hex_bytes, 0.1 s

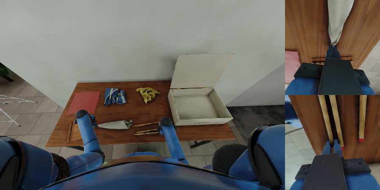R 160 858 236, -1 100 0, -8 0 100, 13. L -429 846 289, 0 100 0, 1 0 -100, 3. Base. Camera 874, 0 80 60, 100 0 0

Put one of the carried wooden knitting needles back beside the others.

800800800800800800EE8800800800800800800FFF800800800
